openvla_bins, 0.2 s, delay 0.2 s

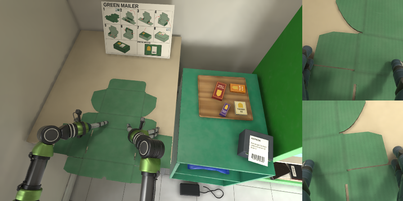R -41 139 884, 12 -13 98, 98 17 -9, 126, tips 0 -75 146, 12 74 147, -12 73 147. L -305 109 911, 12 -12 99, 99 4 -11, 126, tips 0 75 145, 12 -74 147, -12 -74 147. Base. Camera 859, -4 -49 -87

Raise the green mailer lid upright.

130 119 117 132 129 122 255 128 128 128 128 128 128 128 128 128 131 131 115 128 127 129 255 128 128 128 128 128 128 128 128 128 128 128 128
